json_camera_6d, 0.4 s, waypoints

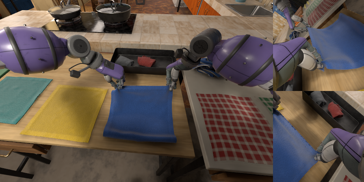R 147 -17 531, -10 90 43, -26 -44 86, 0, tips 13 39 125, 18 52 126, 4 50 125, -13 47 122. L -88 -23 543, 0 53 85, -100 -1 1, 0, tips 16 -41 125, 21 -56 126, 3 -49 126, -13 -47 122. Base. Head 0 49. Camera 1305, 0 -66 -75
{"right": {"position": [0.147, -0.017, 0.531], "rotation": [-0.961, 0.026, -0.275, -0.258, -0.443, 0.859], "gripper": 0.000, "thumb": [0.013, 0.039, 0.125], "index": [0.018, 0.052, 0.126], "middle": [0.004, 0.050, 0.125], "ring": [-0.013, 0.047, 0.122]}, "left": {"position": [-0.088, -0.023, 0.543], "rotation": [-0.017, 0.848, -0.529, -1.000, -0.013, 0.011], "gripper": 0.000, "thumb": [0.016, -0.041, 0.125], "index": [0.021, -0.056, 0.126], "middle": [0.003, -0.049, 0.126], "ring": [-0.013, -0.047, 0.122]}, "base": [0.000, 0.000, 0.000], "head": [0.001, 0.850]}

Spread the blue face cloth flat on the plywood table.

{"right": {"position": [0.150, -0.023, 0.572], "rotation": [-0.968, 0.019, -0.249, -0.232, -0.442, 0.867], "gripper": 0.000, "thumb": [0.018, 0.065, 0.114], "index": [0.020, 0.035, 0.119], "middle": [0.005, 0.045, 0.122], "ring": [-0.013, 0.047, 0.122]}, "left": {"position": [-0.086, -0.030, 0.584], "rotation": [-0.016, 0.848, -0.530, -1.000, -0.013, 0.010], "gripper": 0.000, "thumb": [0.017, -0.065, 0.115], "index": [0.020, -0.043, 0.120], "middle": [0.004, -0.041, 0.122], "ring": [-0.013, -0.047, 0.122]}, "base": [0.000, 0.000, 0.000], "head": [0.002, 0.849]}
